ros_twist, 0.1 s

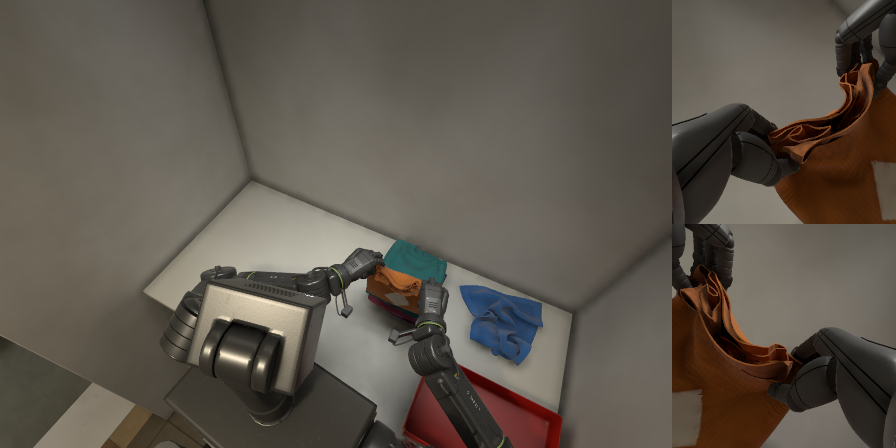R 483 -93 257, 61 23 -76, 71 27 65, 3, tips 14 33 104, 16 50 106, 3 47 105, -10 42 102, -23 44 92. L 474 37 263, 62 -23 -75, -71 26 -66, 2, tips 14 -34 104, 17 -50 106, 4 -48 106, -11 -42 103, -23 -43 92. Base. Camera 4 -150 1069, 52 35 -78, 55 -84 -1

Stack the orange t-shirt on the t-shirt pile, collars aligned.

right_twist: {linear: {x: 0.003, y: 0.003, z: -0.032}, angular: {x: 0.00, y: 0.00, z: 0.00}}
right_gripper: {position: 0.000}
right_thumb: {thumb_x: 0.000, thumb_y: 0.000, thumb_z: 0.000}
right_index: {index_x: 0.000, index_y: 0.000, index_z: 0.000}
right_middle: {middle_x: 0.000, middle_y: 0.000, middle_z: 0.000}
right_ring: {ring_x: 0.000, ring_y: 0.000, ring_z: 0.000}
right_little: {little_x: 0.000, little_y: 0.000, little_z: 0.000}
left_twist: {linear: {x: 0.011, y: 0.005, z: -0.035}, angular: {x: 0.00, y: 0.00, z: 0.00}}
left_gripper: {position: 0.001}
left_thumb: {thumb_x: 0.000, thumb_y: 0.000, thumb_z: 0.000}
left_index: {index_x: 0.000, index_y: 0.000, index_z: 0.000}
left_middle: {middle_x: 0.000, middle_y: 0.000, middle_z: 0.000}
left_ring: {ring_x: 0.000, ring_y: 0.000, ring_z: 0.000}
left_little: {little_x: 0.000, little_y: 0.000, little_z: 0.000}
cmd_vel: {linear: {x: 0.000, y: 0.000}, angular: {z: 0.00}}
